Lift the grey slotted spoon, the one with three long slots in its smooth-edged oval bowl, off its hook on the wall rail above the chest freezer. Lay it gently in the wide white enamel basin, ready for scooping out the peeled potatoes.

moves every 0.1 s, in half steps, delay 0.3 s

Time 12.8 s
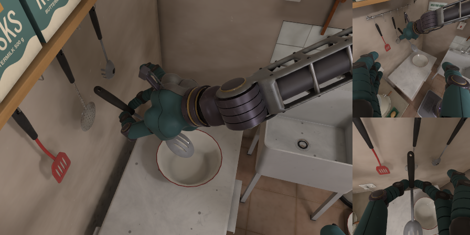C554 R467659372432559543546489588012t500480731i537625732m500520734r463625732e631581364 L528613268465548581593505537202t500620732i537383734m500383734r463383734e650599139

R524590553507506489500
R524590553507506489500
R527590555507506489500e462528528
R528590552505506490500
R527588555505506490500
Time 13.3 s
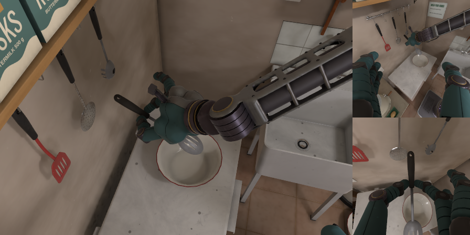C554 R473684387440562550548479585012t500480731i537625732m500520734r463625732e624585368 L528613268465548581593505538202t500620732i537383734m500383734r463383734e650600139

R525588551507506489500
R525590551507506489500
R525590551507506489500
R523590550508506491500
R522588546506504492500
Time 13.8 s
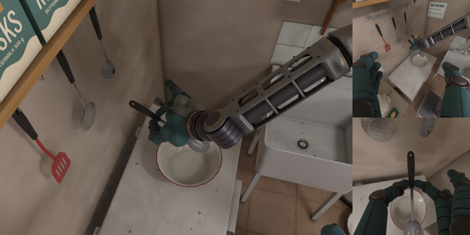C554 R479707400447564556550470581012t500480731i537625732m500520734r463625732e616591373 L529613268465548581593505538202t500620732i537383734m500383734r463383734e650600139

R518588541506504492500e452552529
R515588535505504494500
R511590530505504496500
R505586526504502499500
R503584518504502499500
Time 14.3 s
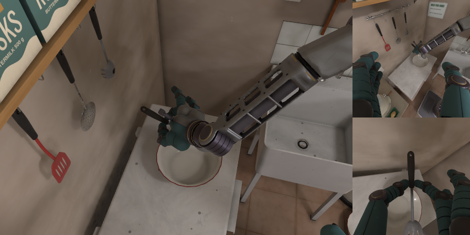C554 R484732413455564563551460577012t500480731i537625732m500520734r463625732e604602380 L528613268465548580593505538202t500620732i537383734m500383734r463383734e651600139

R503584516
R499582511502500501500e457568523
R497580509e459570525
R495578504501500504500
R494572502
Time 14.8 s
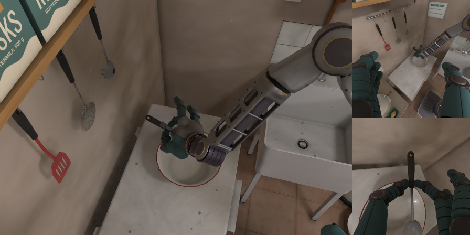C554 R485756420459563566552456573012t500480731i537625732m500520734r463625732e591618385 L528613268465548580593505538202t500620732i537383734m500383734r463383734e651600139

R496556501501498504500
R498534501
R500512500
hold
hold
